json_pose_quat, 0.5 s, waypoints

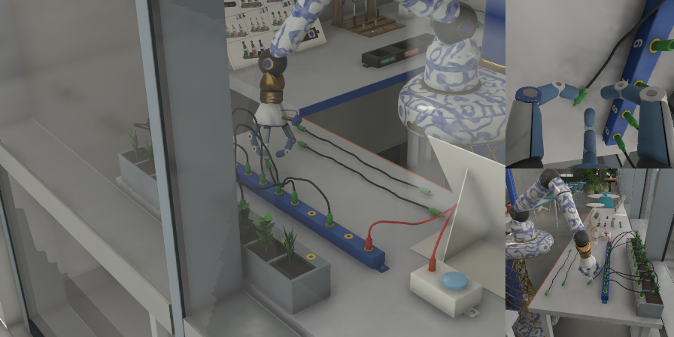R 538 -183 38, 19 12 -97, 93 -33 14, 36, tips 0 -26 133, 22 13 133, -23 13 133. Base. Camera 1644 1354 1013, -50 -73 -47, -81 59 -5
{"arm": {"position": [0.538, -0.183, 0.038], "rotation": [0.004, 0.809, 0.577, 0.113], "gripper": 0.036, "thumb": [0.000, -0.026, 0.133], "index": [0.022, 0.013, 0.133], "middle": [-0.023, 0.013, 0.133]}, "base": [0.000, 0.000, 0.000]}

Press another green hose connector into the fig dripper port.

{"arm": {"position": [0.548, -0.185, -0.001], "rotation": [0.009, 0.838, 0.532, 0.120], "gripper": 0.026, "thumb": [0.000, -0.021, 0.132], "index": [0.016, 0.010, 0.130], "middle": [-0.016, 0.010, 0.130]}}
